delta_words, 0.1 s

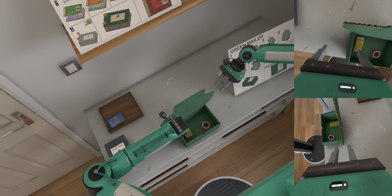R 237 993 592, -55 77 -31, -50 0 87, 30. L -13 1066 368, -10 98 18, 87 0 50, 100. Base. Camera 1186, -12 87 48, 99 14 0

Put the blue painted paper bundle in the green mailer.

R right 0 L left 49 down 4 near 10 tipaway 0 open 4 B500500500
